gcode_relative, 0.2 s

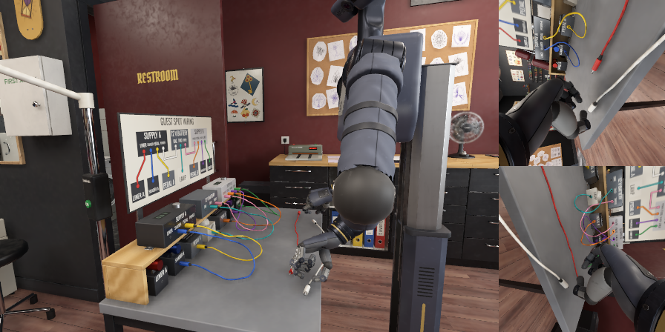R 217 -209 54, 28 -54 -80, 92 37 8, 7, tips 18 31 107, 18 63 108, 6 43 74, -10 41 66, -22 39 60. L 214 256 30, 15 58 -80, -98 16 -7, 8, tips 18 -30 107, 18 -64 108, 7 -43 74, -10 -40 66, -21 -39 59. Base. Camera 180 901 435, 26 -95 -16, -96 -26 -3

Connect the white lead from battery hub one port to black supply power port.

T1 G91 G1 X-4.5 Y-18.1 Z-16.0 A0.0 B0.3 C-0.5 S7.6
T2 G91 G1 X0.0 Y0.0 Z0.0 A0.0 B0.0 C0.0 S8.3
